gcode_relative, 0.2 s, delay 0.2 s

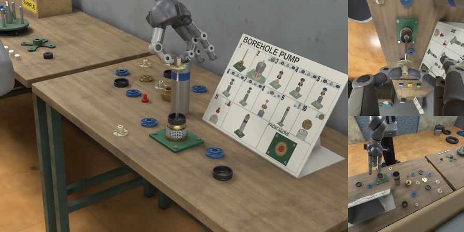R 615 -65 250, 9 -40 -91, 98 21 0, 11, tips 0 -21 158, 30 95 177, 0 14 160, -30 95 176. Base. Camera -6 -1420 806, 37 82 -44, 92 -40 2

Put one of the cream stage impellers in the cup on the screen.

G91 G1 X1.1 Y0.3 Z-10.4 A0.0 B-0.1 C-0.7 S0.0
